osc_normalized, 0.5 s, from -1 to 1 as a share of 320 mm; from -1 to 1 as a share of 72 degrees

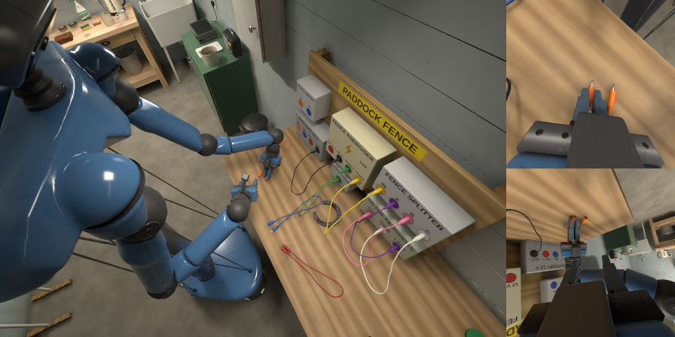R 353 -7 184, 42 71 -57, -86 50 -1, 42. L 464 81 19, -43 -26 -87, -52 85 0, 11. Base. Camera 278 -511 1024, 12 55 -83, 90 -42 -15

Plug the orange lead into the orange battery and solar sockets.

[0.000, 0.000, 0.000, 0.000, 0.000, 0.000, 0.10, -0.001, 0.012, 0.102, -0.054, 0.062, 0.150, 1.00, 0.000, 0.000, 0.000]
